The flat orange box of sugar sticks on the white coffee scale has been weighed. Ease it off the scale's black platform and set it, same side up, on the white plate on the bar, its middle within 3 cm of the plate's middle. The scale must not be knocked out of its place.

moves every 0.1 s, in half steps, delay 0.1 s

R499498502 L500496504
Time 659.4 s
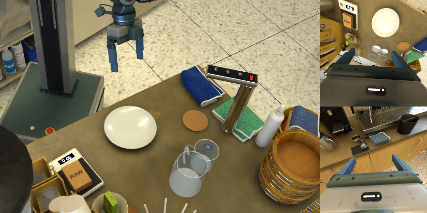C551 R324763425526550417404502471110e324755558 L504725468515590459562523574110e568682545

L497506492501494507500
L491520473501486521500
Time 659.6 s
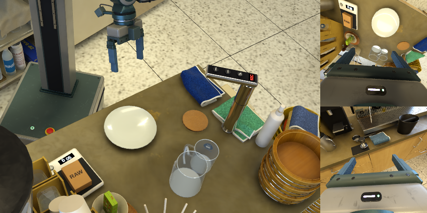C551 R324763425526550417404502471110e324755558 L504725468514590459562524575110e568683545

L484534456502478532500
L479542447502476537500
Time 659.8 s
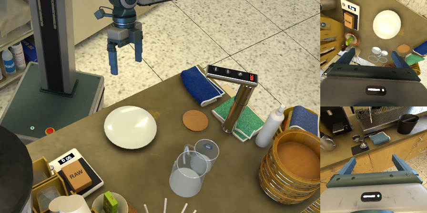C551 R324763425526550417404502471110e324755558 L503728465509592461555528579110e565692545

L472544444504474538500
L468546442506474538500
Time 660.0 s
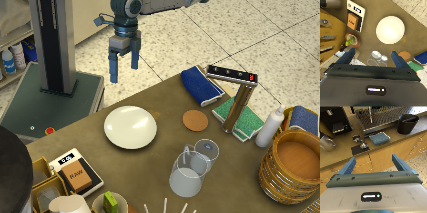C551 R324763425526550417404502471110e324755558 L501732460501593462545533583110e560704544

L466546443506474538500
L466548443508472537500
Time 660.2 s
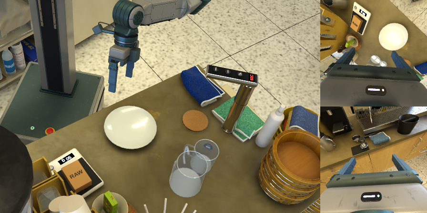C551 R324763425526550417404502471110e324755558 L498736454493593464534536587110e554714542

L466550443508472537500
L465550440509472536500
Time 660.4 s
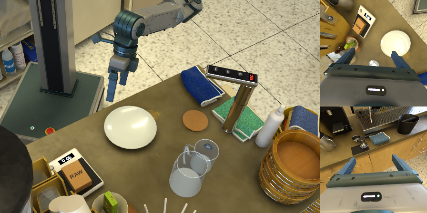C551 R324763425526550417404502471110e324755558 L495741449485593466523537590110e548722540

L465552440509472536500
L465552440509472536500
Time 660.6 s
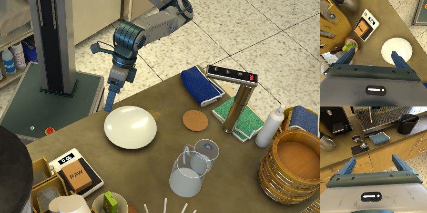C551 R324763425526550417404502471110e324755558 L492745444478592467511536593110e541729537

L466552441509472536500
L466552441509470536500
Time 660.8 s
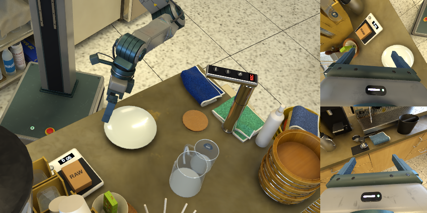C551 R324763425526550417404502471110e324755558 L489750438471590468499533594110e535733535

L467554444509470536500
L469556445509470536500
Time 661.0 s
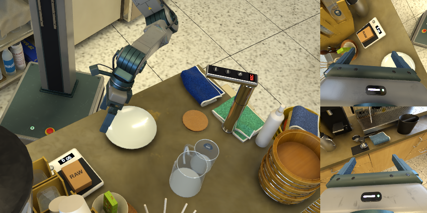C551 R324763425526550417404502471110e324755558 L487755433464588468487530595110e530737533

L469556445508472537500
L470558447507472537500
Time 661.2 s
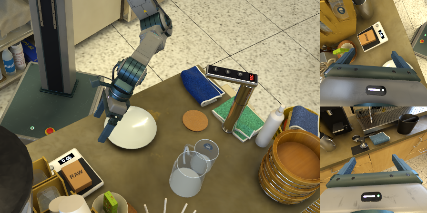C551 R324763425526550417404502471110e324755558 L484761428457584467476525594110e526739531

L470558447507470537500
L471560450507470535500
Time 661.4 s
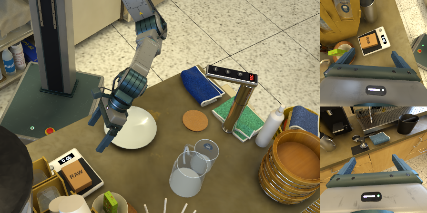C551 R324763425526550417404502471110e324755558 L481766423451580465466519592110e522741530

L469560449507470537500
L468560451507472537500
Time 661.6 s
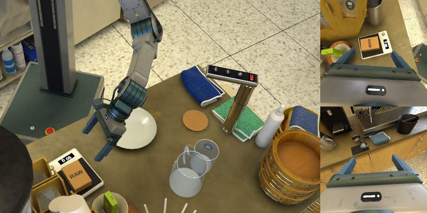C551 R324763425526550417404502471110e324755558 L479771419446575462456513589110e518743529

L471558459507474532500
L477550469505476527500
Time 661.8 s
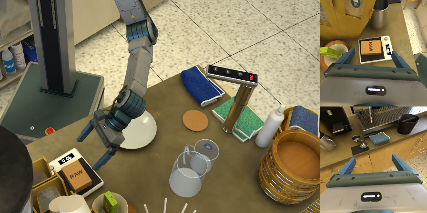C551 R324763425526550417404502471110e324755558 L476777415441570460448506585110e514745527

L484532479503482517500
L492514489
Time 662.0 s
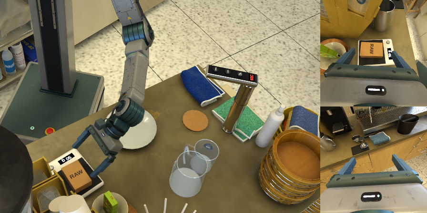C551 R324763425526550417404502471110e324755558 L474781412439567457442501582110e511746527

hold
L499498502500500500500
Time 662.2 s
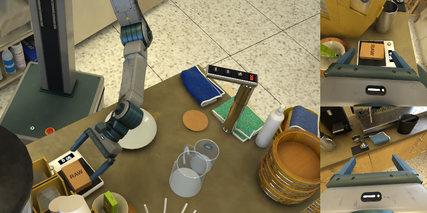C551 R324763425526550417404502471110e324755558 L474782412439566456441500581110e510746527

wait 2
L495508496
L488526488
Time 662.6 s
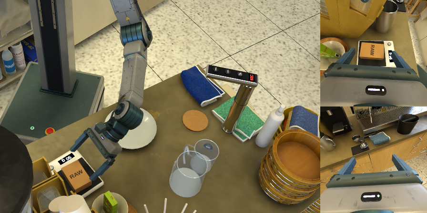C551 R324763425526550417404502471110e324755558 L474782412439566456441500581110e510746526

L481544480
L475556474
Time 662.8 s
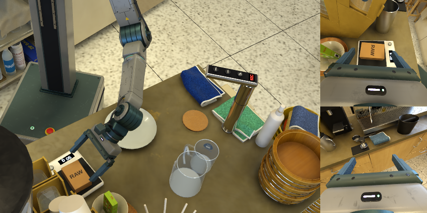C551 R324763425526550417404502471110e324755558 L473784410439566456441500581110e507747524

L474552476
L479542483
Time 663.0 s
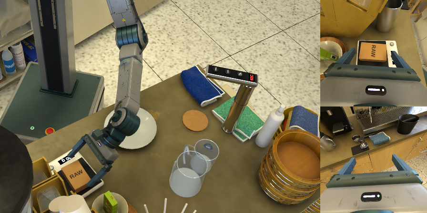C551 R324763425526550417404502471110e324755558 L471789408439566456441500581110e503747522

L487526491
hold
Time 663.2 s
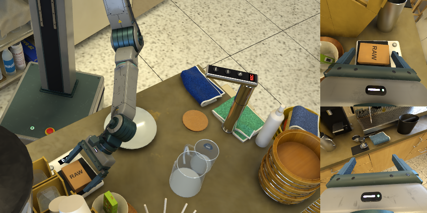C551 R324763425526550417404502471110e324755558 L469793406439566456441500581110e501747520

hold
L501498503500500500478
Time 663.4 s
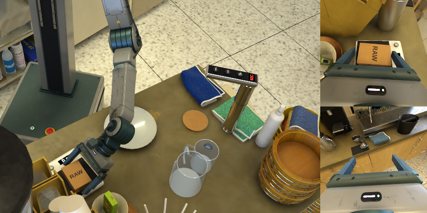C551 R324763425526550417404502471110e324755558 L468794406439566456441500581110e501747520

hold
hold
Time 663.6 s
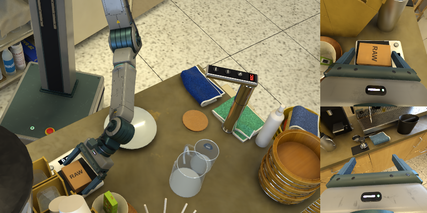C551 R324763425526550417404502471110e324755558 L469794406439566456441500581109e501747520

L499496502
hold
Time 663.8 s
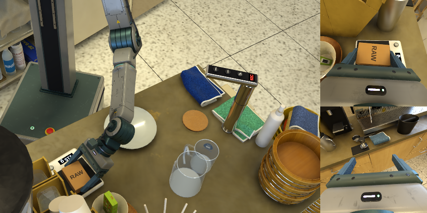C551 R324763425526550417404502471110e324755558 L469794406439566456441500581089e501747520

L499490502
L501482503
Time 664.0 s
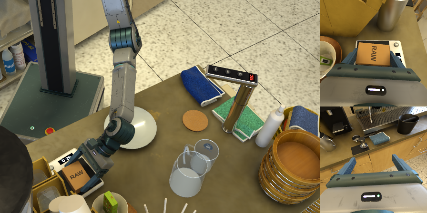C551 R324763425526550417404502471110e324755558 L469794406439566456441500581089e501747520

L502466505
L502452505
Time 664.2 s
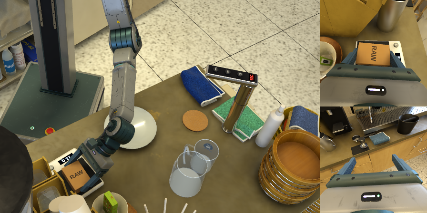C551 R324763425526550417404502471110e324755558 L469793406439566456441500581089e501747520

L503444508
L505446509
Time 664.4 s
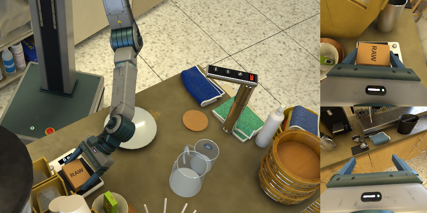C551 R324763425526550417404502471110e324755558 L469789406439566456441500581089e503747521

L505460509
L503476504
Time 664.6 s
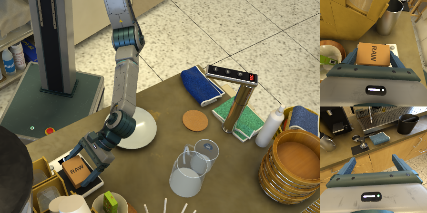C551 R324763425526550417404502471110e324755558 L469785407439566456441500581089e505747522

hold
hold
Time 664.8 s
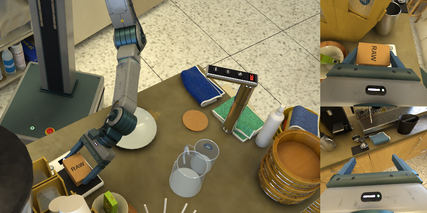C551 R324763425526550417404502471110e324755558 L470783407439566456441500581089e505746522

L499496502
hold
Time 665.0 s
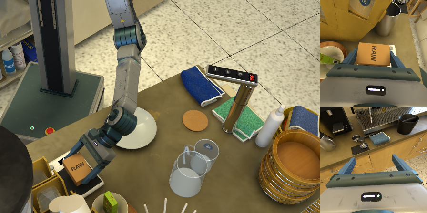C551 R324763425526550417404502471110e324755558 L470783407439566456441500581089e505746522

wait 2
L500494504
hold
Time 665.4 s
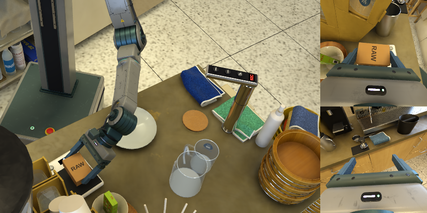C551 R324763425526550417404502471110e324755558 L470783407439566456441500581089e505746522

L500494504
hold
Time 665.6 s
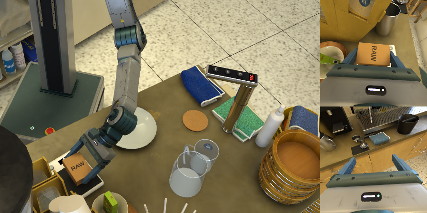C551 R324763425526550417404502471110e324755558 L470783407439566456441500581089e505746522

L498496504
hold
L502496505
L514494522500498500500
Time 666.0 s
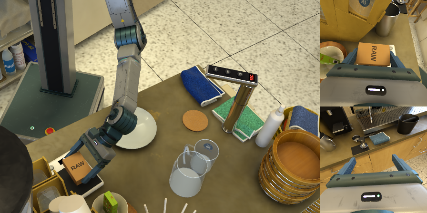C551 R324763425526550417404502471110e324755558 L469783407439566456441500581089e505747522

L530490544500496500500
L551490569500494500500
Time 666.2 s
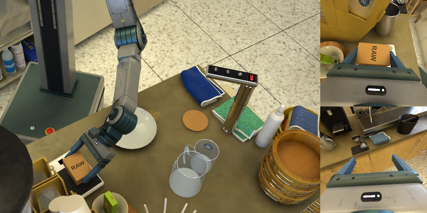C551 R324763425526550417404502471110e324755558 L471783409439566456441500581089e508747525

L565488585497492501500
L576492600499490502500
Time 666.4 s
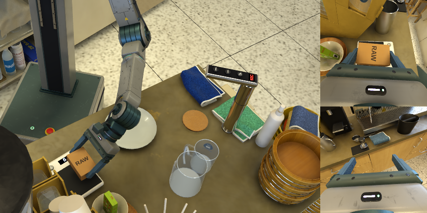C551 R324763425526550417404502471110e324755558 L475782415440566455439500579089e515746533

L579496608499488502500
L580500610500488500500
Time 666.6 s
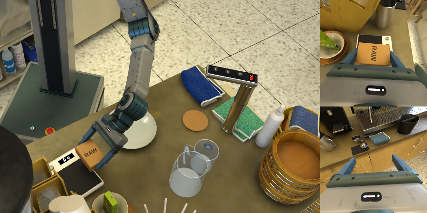C551 R324763425526550417404502471110e324755558 L482781423442566452437500577089e525744543

L580506610500486500500
L580512610500488500500
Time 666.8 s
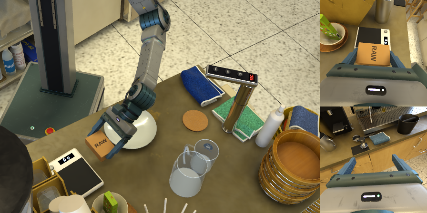C551 R324763425526550417404502471110e324755558 L489782433444566450434500575089e534738552

L581520608500488500500
L576532604500492500500
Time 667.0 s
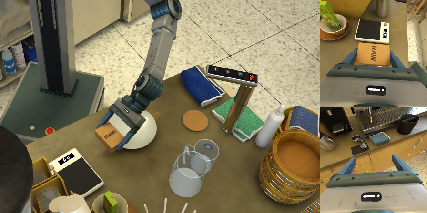C551 R324763425526550417404502471110e324755558 L496783442446566448431500572089e544731561

L569542596500494500500
L555552578
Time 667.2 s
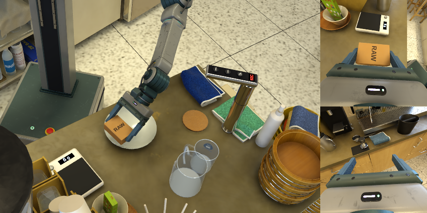C551 R324763425526550417404502471110e324755558 L503786451447566446429500570089e550724567

L541556558
L524550536
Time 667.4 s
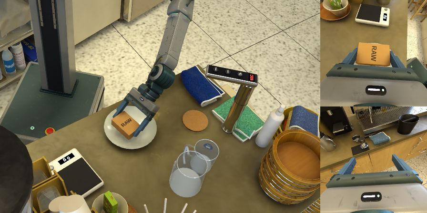C551 R324763425526550417404502471110e324755558 L508791458447566446428500570089e551721571

L510540520500500500521
L504522511
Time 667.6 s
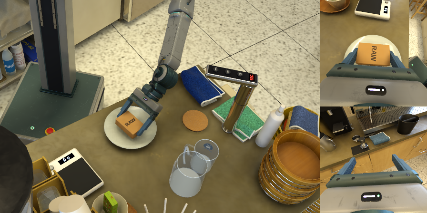C551 R324763425526550417404502471110e324755558 L510796461447566446428500570089e550723572

L500508504
hold
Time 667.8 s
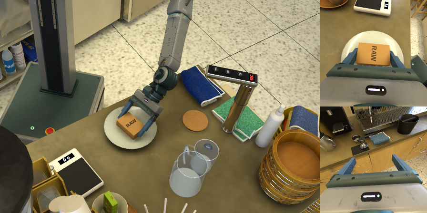C551 R324763425526550417404502471110e324755558 L510798461447566446428500570089e549724573

hold
hold
